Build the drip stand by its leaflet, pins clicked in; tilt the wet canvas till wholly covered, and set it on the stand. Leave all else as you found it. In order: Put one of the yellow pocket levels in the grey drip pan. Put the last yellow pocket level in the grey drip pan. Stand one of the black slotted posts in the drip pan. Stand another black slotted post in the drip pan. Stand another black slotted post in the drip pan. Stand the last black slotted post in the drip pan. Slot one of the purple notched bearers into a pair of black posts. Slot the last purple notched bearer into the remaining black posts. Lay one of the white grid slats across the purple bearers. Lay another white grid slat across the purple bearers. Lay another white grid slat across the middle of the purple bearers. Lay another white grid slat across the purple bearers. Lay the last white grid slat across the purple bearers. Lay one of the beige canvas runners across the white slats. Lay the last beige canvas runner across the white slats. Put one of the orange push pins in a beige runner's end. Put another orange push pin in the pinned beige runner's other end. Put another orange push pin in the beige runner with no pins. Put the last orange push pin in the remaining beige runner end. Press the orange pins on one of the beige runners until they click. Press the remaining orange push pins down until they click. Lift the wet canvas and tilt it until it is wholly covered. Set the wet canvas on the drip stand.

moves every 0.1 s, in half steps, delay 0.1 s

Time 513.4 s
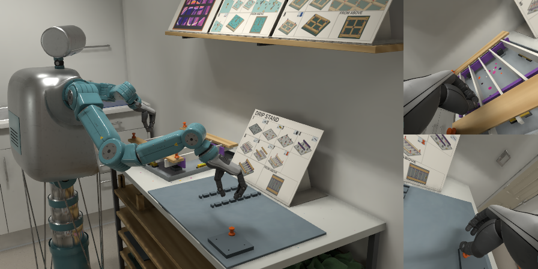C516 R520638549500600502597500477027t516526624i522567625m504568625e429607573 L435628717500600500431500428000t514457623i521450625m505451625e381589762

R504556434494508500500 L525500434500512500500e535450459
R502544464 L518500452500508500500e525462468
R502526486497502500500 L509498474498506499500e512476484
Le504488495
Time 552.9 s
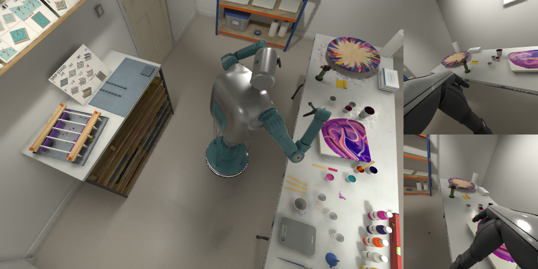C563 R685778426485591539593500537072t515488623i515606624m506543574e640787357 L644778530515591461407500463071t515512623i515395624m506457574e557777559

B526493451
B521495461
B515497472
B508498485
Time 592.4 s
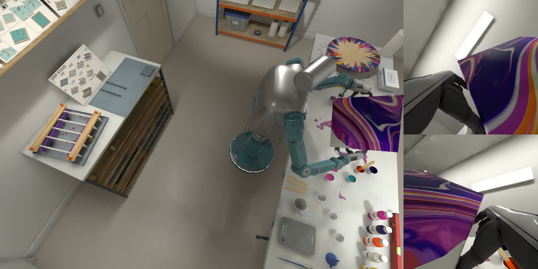C563 R765817379558542570579450465062t516492623i516595626m506543574e650796339 L769771456554584498421552533073t515519619i516404626m506457574e703798507

hold
Ri504499501
hold
hold
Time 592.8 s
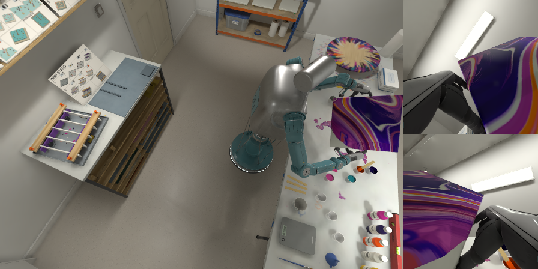C563 R765817379558542570579450465062t516492623i516596626m506543574e650796339 L769771456554584498421552533073t515519619i516405626m506457574e703798507

hold
Ri504500500
hold
hold
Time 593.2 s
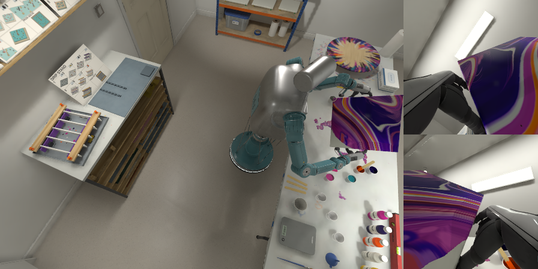C563 R765817379558542570579450465062t516492623i516595626m506543574e650796339 L769771456554584498421552533073t515519619i516405626m506457574e703798507

hold
hold
hold
hold
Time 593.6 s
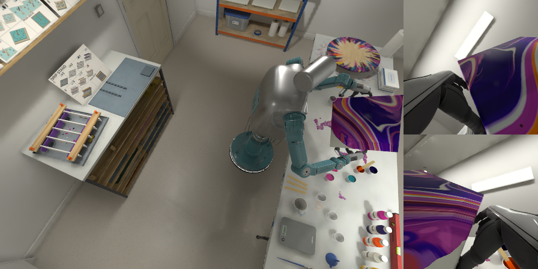C563 R765817379558542570579450465062t516492623i516595626m506543574e650796339 L769771456554584498421552533073t515519619i516405626m506457574e703798507

hold
hold
Ri504500501
hold
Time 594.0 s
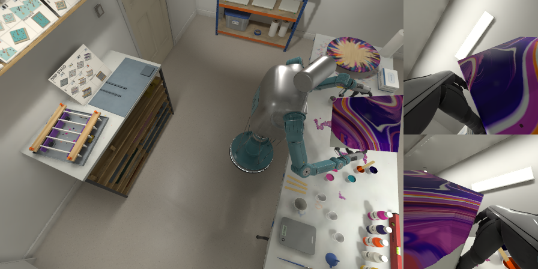C563 R765817379558542570579450465062t516492623i516596626m506543574e650796339 L769771456554584498421552533073t515519619i516405626m506457574e703798507

Ri504499501 Li503501501
hold
Ri504499500
Ri504500500 Li503502500
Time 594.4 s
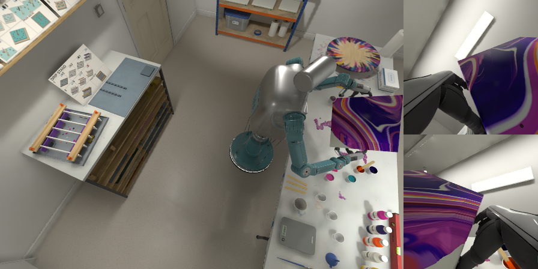C563 R765817379558542570579450465062t516492623i516596626m506543574e650796339 L769771456554584498421552533073t515519619i515403626m506457574e703798507

hold
Ri504501500 Li503502501
Li503502501
hold
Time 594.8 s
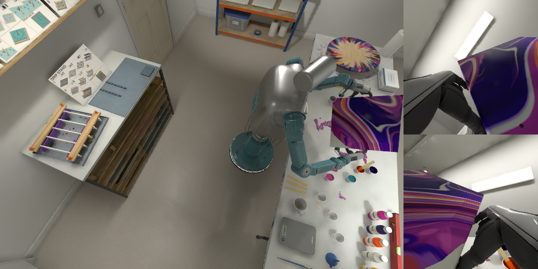C563 R765817379558542570579450465062t516492623i516596626m506543574e650796339 L769771456554584498421552533073t515518619i515404626m506457574e703798507

Li503501501
Li503501501
Li503500500
Li503499500
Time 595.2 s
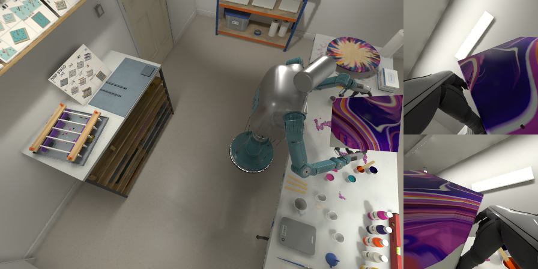C563 R765817379558542570579450465062t516492623i516596626m506543574e650796339 L769771456554584498421552533073t515518619i515403626m506457574e703798507

Li503497499
Li503496499
Ri504500500 Li503496499
Ri503500500 Li503498500
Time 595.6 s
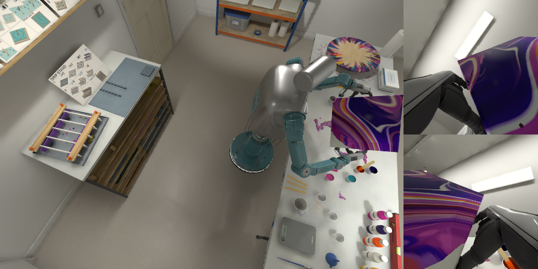C563 R765817379558542570579450465062t516492623i516596626m506543574e650796339 L769771456554584498421551533072t515517620i515401625m506457574e703798507

Ri503499501 Li503499500
Li503499500
hold
Li503497499
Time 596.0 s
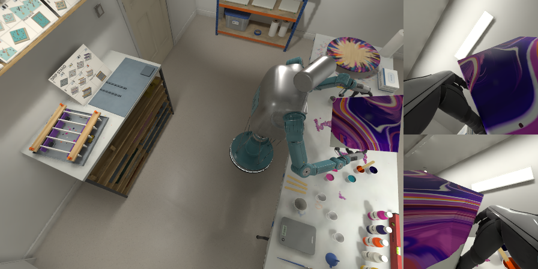C563 R765817379558542570579450465062t516492623i516596626m506543574e650796339 L769771456554584498421551533072t515517620i515402626m506457574e703798507

hold
hold
hold
Ri504500500 Li503498500
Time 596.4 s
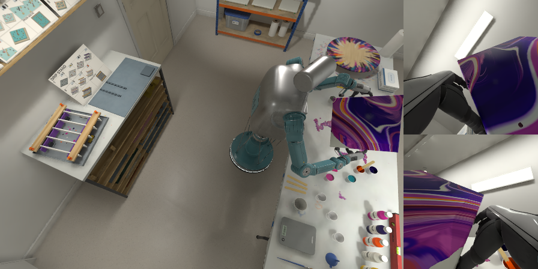C563 R765817379558542570579450465062t516492623i516596626m506543574e650797339 L769771456554584498421551533072t515516620i516402625m506457574e703798507

hold
Li503499500
Li503500500
hold
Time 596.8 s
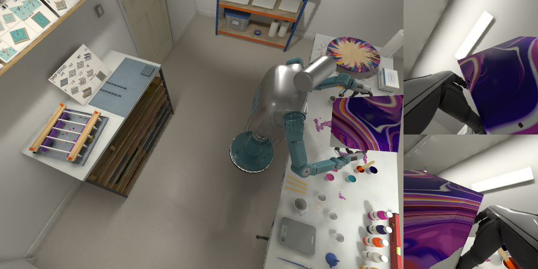C563 R765817379558542570579450465062t516492623i516596626m506543574e650797339 L769771456554584498421551533071t515516620i516403625m506457574e703798507

hold
Li503500501
hold
Li503501501
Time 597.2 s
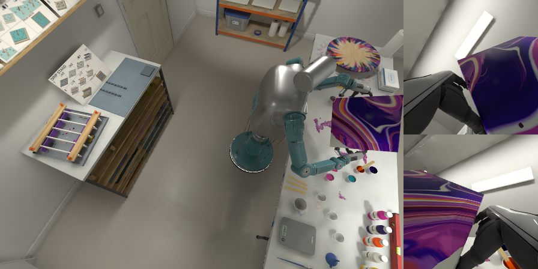C563 R765817379558542570579450465062t516492623i516596626m506543574e650797339 L769771456554584498421551533072t515517619i515403626m506457574e703798507

Ri503500500
Li503501500
Ri504500501
Ri504500501 Li503500500
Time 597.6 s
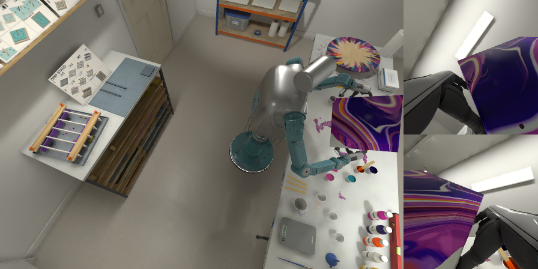C563 R765817379558542570579450465062t516492623i516596626m506543574e650796339 L769771456554584498421552533072t515517619i516404626m506457574e703798507

Ri504499501 Li503499500
hold
hold
hold
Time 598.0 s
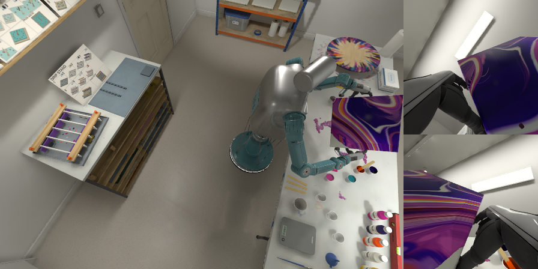C563 R765817379558542570579450465062t516492623i516596626m506543574e650796339 L769771456554584498421551533072t515517619i516404626m506457574e703798507

Ri503500500 Li503500500
hold
hold
Li503500501
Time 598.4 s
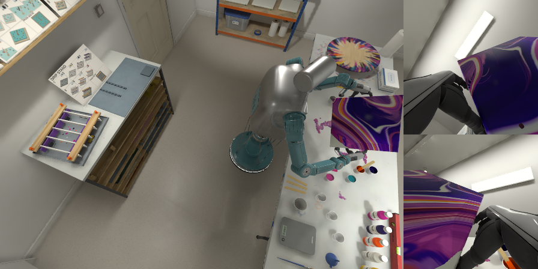C563 R765817379558542570579450465062t516492623i516596626m506543574e650796339 L769771456554584498421551533071t515517619i516404626m506457574e703798507

hold
Li503501501
hold
hold
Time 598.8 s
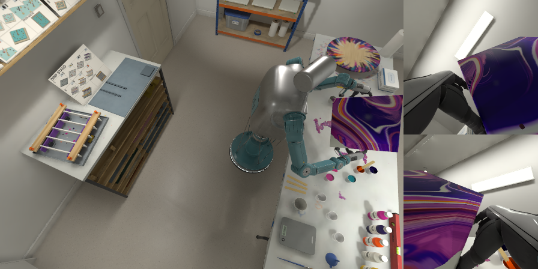C563 R765817379558542570579450465062t516492623i515596626m506543574e650796339 L769771456554584498421552533072t515518619i515404626m506457574e703798507

Li503501500
Li503500500
hold
hold
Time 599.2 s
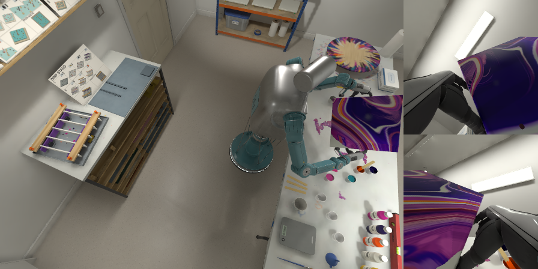C563 R765817379558542570579450465062t516492623i515596626m506543574e650796339 L769771456554584498421552533072t515518619i516404626m506457574e703798507

hold
hold
Ri504500500
hold
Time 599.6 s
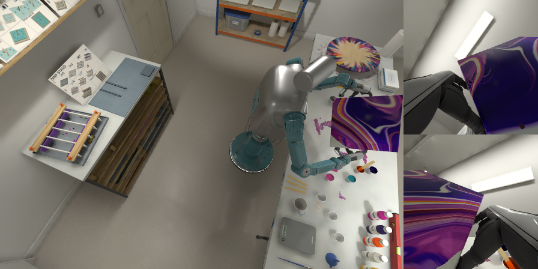C563 R765817379558542570579450465062t516492623i516596626m506543574e650796339 L769771456554584498421552533072t515517619i516404626m506457574e703798507

hold
hold
hold
Ri504500501
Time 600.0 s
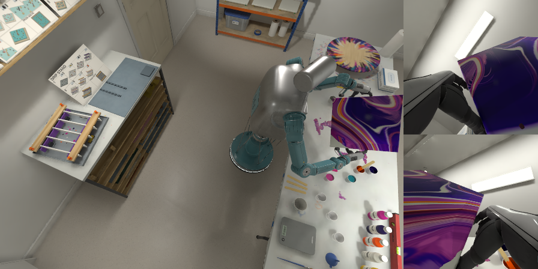C563 R765817379558542570579450465062t516492623i516595626m506543574e650796339 L769771456554584498421552533072t515517619i516404626m506457574e703798507

hold
Ri504499501
hold
hold
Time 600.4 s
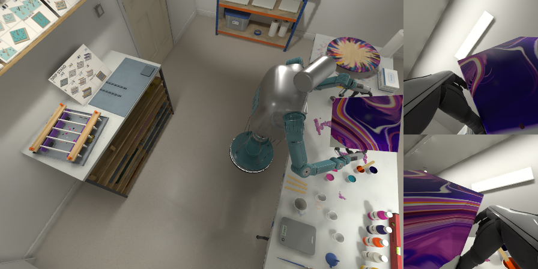C563 R765817379558542570579450465062t516492623i516596626m506543574e650796339 L769771456554584498421552533072t515517619i516404626m506457574e703798507

hold
hold
Ri504500500
hold
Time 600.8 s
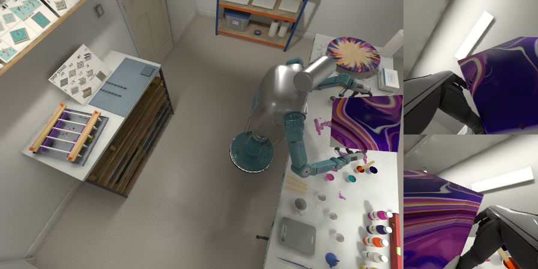C563 R765817379558542570579450465062t516492623i516596626m506543574e650796339 L769771456554584498421552533072t515517619i516404626m506457574e703798507

hold
Ri503500500
hold
hold
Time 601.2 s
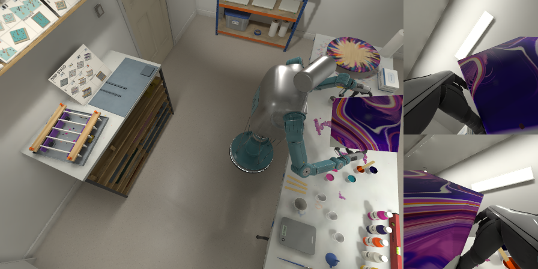C563 R765817379558542570579450465062t516492623i516595626m506543574e650796339 L769771456554584498421552533072t515517619i516404626m506457574e703798507

hold
Ri503500501 Li504500500
hold
Ri504499501
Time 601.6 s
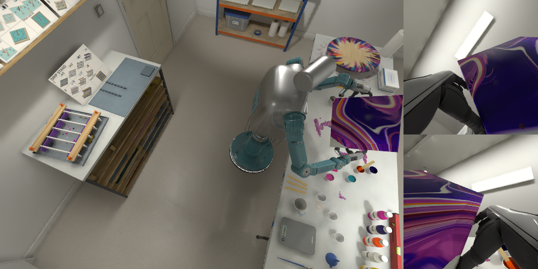C563 R765817379558542570579450465062t516492623i515596626m506543574e650796339 L769771456554584498421552533072t515517619i516405626m506457574e703798507

hold
hold
hold
Ri504500500 Li503500501
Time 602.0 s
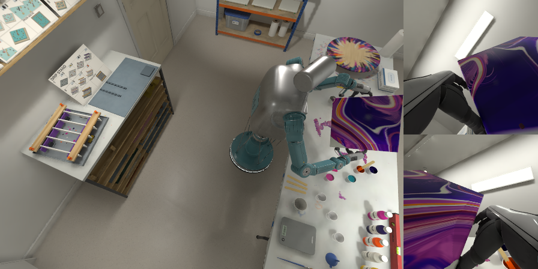C563 R765817379558542570579450465062t516492623i516596626m506543574e650797339 L769771456554584498421551533071t515517619i516405626m506457574e703798507

Li503501501
hold
hold
hold
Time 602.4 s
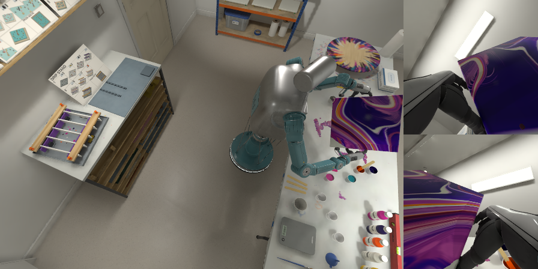C563 R765817379558542570579450465062t516492623i516595626m506543574e650796339 L769771456554584498421552533072t515517619i516404626m506457574e703798507

Li503501500
Li503500500
hold
hold
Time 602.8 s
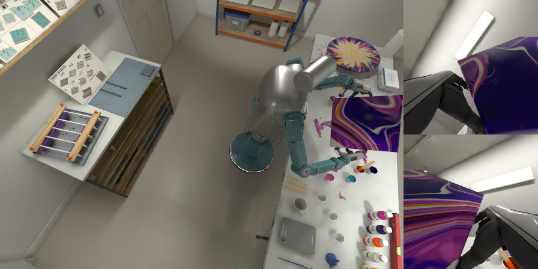C563 R765817379558542570579450465062t516492623i516595626m506543574e650796339 L769771456554584498421552533072t515517619i516405626m506457574e703798507

Li502500500
hold
hold
hold
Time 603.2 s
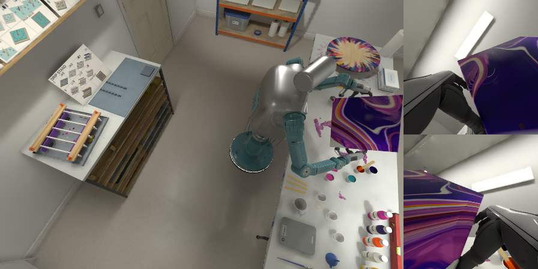C563 R765817379558542570579450465062t516492623i516596626m506543574e650796339 L769771456554584498421552533071t515517619i515405626m506457574e703798507

Ri503499501 L497504493
Li503501501
hold
hold
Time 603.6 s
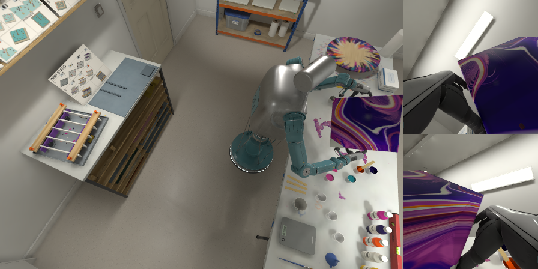C563 R765817379558542570579450465062t516492623i515596626m506543574e650796339 L769771456554584498421551533072t515518619i515405626m506457574e703798507

Ri504499500
Ri504500500
hold
Li503500500
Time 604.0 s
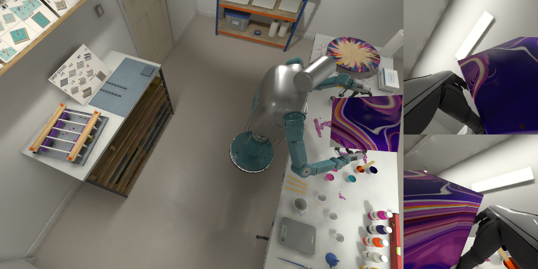C563 R765817379558542570579450465062t516492623i516595626m506543574e650796339 L769771456554584498421552533072t515518619i515405626m506457574e703798507

hold
hold
hold
hold
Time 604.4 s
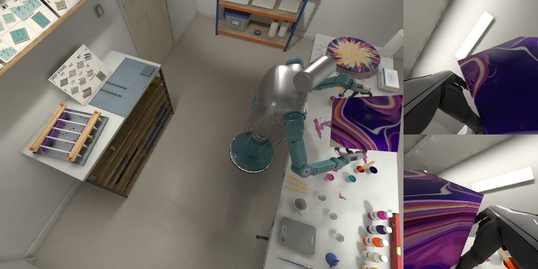C563 R765817379558542570579450465062t516492623i516596626m506543574e650796339 L769771456554584498421552533072t515518619i515405626m506457574e703798507

Li504500500
hold
hold
Li503500501
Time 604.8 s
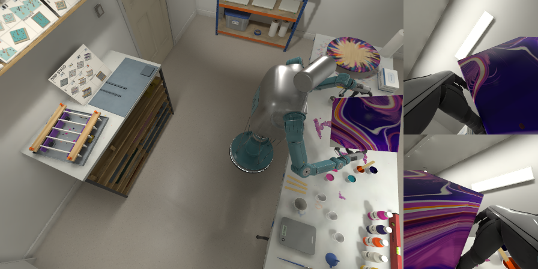C563 R765817379558542570579450465062t516492623i516596626m506543574e650796339 L769771456554584498421552533071t515517619i516405626m506457574e703798507

hold
Li503501501
hold
hold
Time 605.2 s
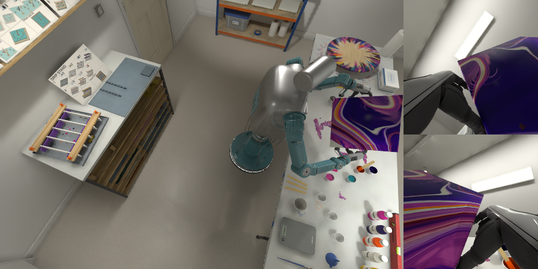C563 R765817379558542570579450465062t516492623i516596626m506543574e650796339 L769771456554584498421552533072t515518619i516404626m506457574e703798507

Li503501500
hold
Li503500500
hold
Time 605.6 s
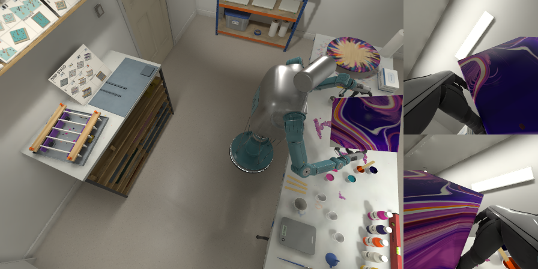C563 R765817379558542570579450465062t516492623i516596626m506543574e650796339 L769771456554584498421552533072t515518619i516405626m506457574e703798507

hold
hold
hold
hold
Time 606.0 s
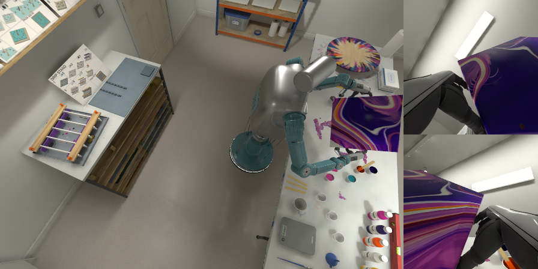C563 R765817379558542570579450465062t516492623i516596626m506543574e650796339 L769771456554584498421552533072t515518619i516405626m506457574e703798507

hold
hold
Li503501500
hold
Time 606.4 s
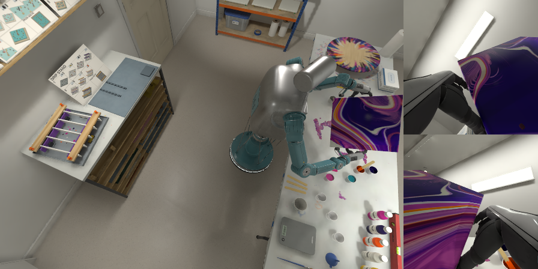C563 R765817379558542570579450465062t516492623i516596626m506543574e650796339 L769771456554584498421552533071t515518619i516405626m506457574e703798507

Li503501501
hold
Li503501501
hold
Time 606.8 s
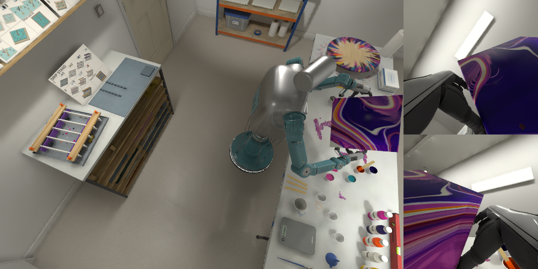C563 R765817379558542570579450465062t516492623i516596626m506543574e650796339 L769771456554584498421552533072t515518619i516405626m506457574e703798507

Ri504499500
Li503501500
hold
Ri503500501 Li503500500
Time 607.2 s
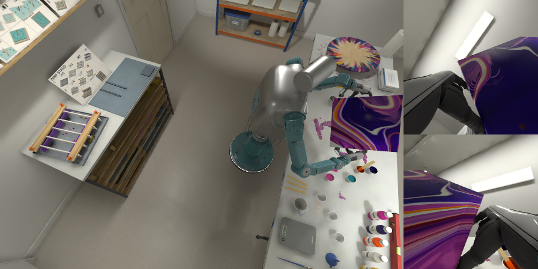C563 R765817379558542570579450465062t516492623i516594626m506543574e650796339 L769771456554584498421552533071t515518619i516405626m506457574e703798507

hold
Ri503499501
hold
hold
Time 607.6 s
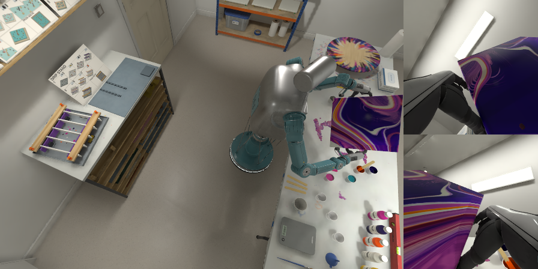C563 R765817379558542570579450465062t516492623i515595626m506543574e650796339 L769771456554584498421552533071t515518619i516405626m506457574e703798507

Li503501501
Ri504499500
Ri504500500
hold
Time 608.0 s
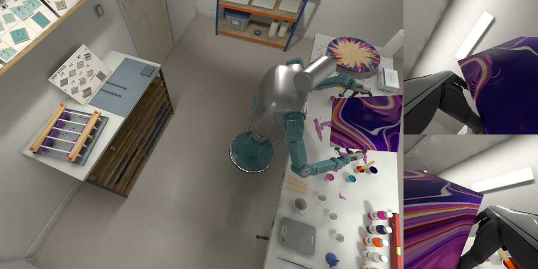C563 R765817379558542570579450465062t515492623i516595626m506543574e650796339 L769771456554584498421552533072t515518619i516405626m506457574e703798507

Li503501500
hold
Li503500500
Ri503500501
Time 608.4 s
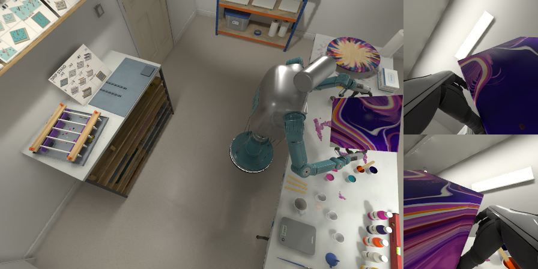C563 R765817379558542570579450465062t515492623i516595626m506543574e650796339 L769771456554584498421552533072t515518619i516405626m506457574e703798507

hold
Ri504499501
hold
Ri504499500
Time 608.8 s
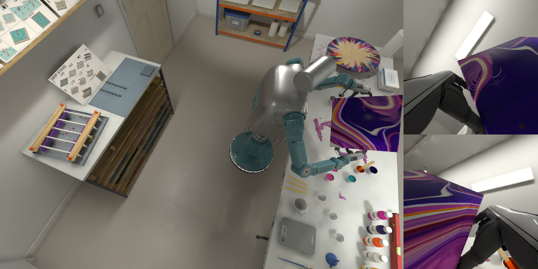C563 R765817379558542570579450465062t515492623i516596626m506543574e650796339 L769771456554584498421552533072t515518619i516405626m506457574e703798507

hold
Ri504500500
hold
hold
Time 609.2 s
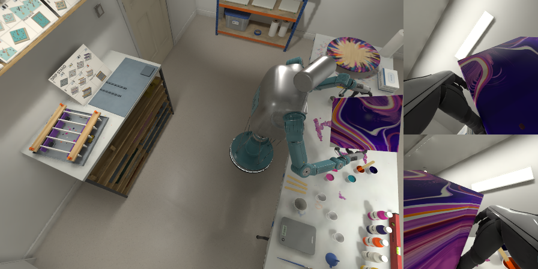C563 R765817379558542570579450465062t515492623i516595626m506543574e650796339 L769771456554584498421552533072t515518619i516405626m506457574e703798507

Li502501500
hold
Li503501501
hold
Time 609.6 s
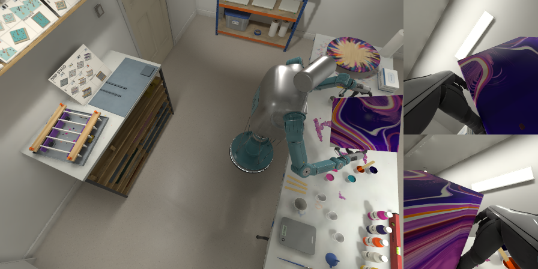C563 R765817379558542570579450465062t515492623i516595626m506543574e650796339 L769771456554584498421552533071t515518619i515406626m506457574e703798507

Li503501501
hold
hold
Ri504499501 Li503501500
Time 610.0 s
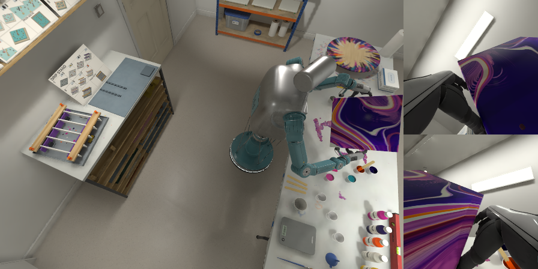C563 R765817379558542570579450465062t515492623i516595626m506543574e650796339 L769771456554584498421552533072t515518619i515405626m506457574e703798507

Ri503499501 Li503500500
hold
hold
Ri504499500
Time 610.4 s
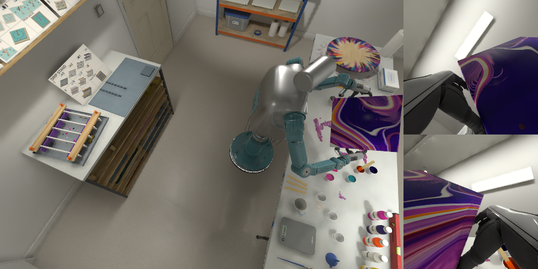C563 R765817379558542570579450465062t515492623i515596626m506543574e650796339 L769771456554584498421552533072t515518619i515405626m506457574e703798507

Ri504500500 Li504500500
hold
hold
Li503500501
